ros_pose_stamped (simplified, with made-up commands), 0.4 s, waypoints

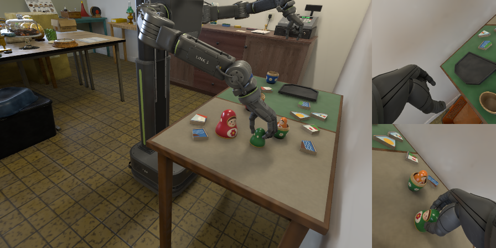R 673 -339 845, 0 0 -100, 97 25 0, 27, tips 13 20 104, 17 59 105, 3 60 106, -10 54 102, -23 55 91. L 551 383 1042, 0 0 -100, -100 -1 0, 26, tips 13 -13 105, 12 -66 105, 5 -36 62, -8 -34 55, -18 -33 50. Base. Camera 808 -953 1205, -49 71 -51, 81 59 5
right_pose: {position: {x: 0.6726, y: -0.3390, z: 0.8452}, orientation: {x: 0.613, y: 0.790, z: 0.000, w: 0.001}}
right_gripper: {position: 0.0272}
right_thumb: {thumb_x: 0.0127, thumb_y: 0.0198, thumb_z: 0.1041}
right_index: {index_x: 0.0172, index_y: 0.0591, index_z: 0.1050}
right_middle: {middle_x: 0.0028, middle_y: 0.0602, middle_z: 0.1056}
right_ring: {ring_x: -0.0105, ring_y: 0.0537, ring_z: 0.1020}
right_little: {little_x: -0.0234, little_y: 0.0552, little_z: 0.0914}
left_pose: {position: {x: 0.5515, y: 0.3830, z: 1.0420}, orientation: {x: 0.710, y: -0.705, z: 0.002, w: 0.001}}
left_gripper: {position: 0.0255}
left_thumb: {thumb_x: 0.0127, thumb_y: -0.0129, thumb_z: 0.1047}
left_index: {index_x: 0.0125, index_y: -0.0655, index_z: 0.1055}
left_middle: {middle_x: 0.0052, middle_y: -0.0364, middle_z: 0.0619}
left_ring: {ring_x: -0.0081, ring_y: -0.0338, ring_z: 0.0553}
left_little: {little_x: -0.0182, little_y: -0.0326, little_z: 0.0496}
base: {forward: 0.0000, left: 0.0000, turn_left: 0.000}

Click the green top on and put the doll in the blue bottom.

right_pose: {position: {x: 0.6786, y: -0.3249, z: 0.9199}, orientation: {x: 0.621, y: 0.784, z: -0.001, w: 0.001}}
right_gripper: {position: 0.0127}
right_thumb: {thumb_x: 0.0135, thumb_y: 0.0319, thumb_z: 0.1011}
right_index: {index_x: 0.0168, index_y: 0.0514, index_z: 0.1034}
right_middle: {middle_x: 0.0032, middle_y: 0.0547, middle_z: 0.1042}
right_ring: {ring_x: -0.0105, ring_y: 0.0541, ring_z: 0.1020}
right_little: {little_x: -0.0229, little_y: 0.0556, little_z: 0.0914}
left_pose: {position: {x: 0.5515, y: 0.3829, z: 1.0420}, orientation: {x: 0.710, y: -0.704, z: 0.002, w: 0.002}}
left_gripper: {position: 0.0251}
left_thumb: {thumb_x: 0.0131, thumb_y: -0.0132, thumb_z: 0.1046}
left_index: {index_x: 0.0129, index_y: -0.0661, index_z: 0.1055}
left_middle: {middle_x: 0.0053, middle_y: -0.0364, middle_z: 0.0616}
left_ring: {ring_x: -0.0081, ring_y: -0.0339, ring_z: 0.0554}
left_little: {little_x: -0.0179, little_y: -0.0324, little_z: 0.0489}
